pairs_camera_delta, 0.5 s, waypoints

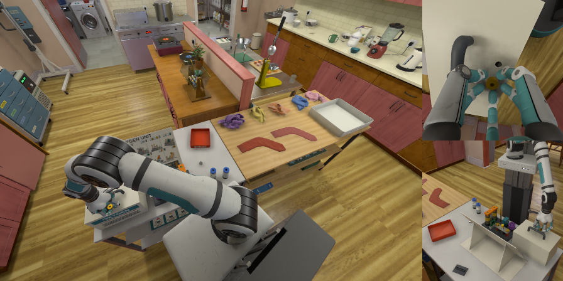R -527 343 813, 0 63 77, -24 75 -62, 35, tips 0 -27 146, 24 -8 146, 15 20 146, -15 20 146, -24 -8 146. Base. Camera 1018, 0 -64 -77

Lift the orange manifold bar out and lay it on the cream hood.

position x=+0 y=-44 z=-53 grip=+4 thumb thumb_x=+0 thumb_y=-1 thumb_z=+1 index index_x=+3 index_y=-1 index_z=+0 middle middle_x=+1 middle_y=+2 middle_z=+1 ring ring_x=-2 ring_y=+3 ring_z=+0 little little_x=-3 little_y=+0 little_z=+0
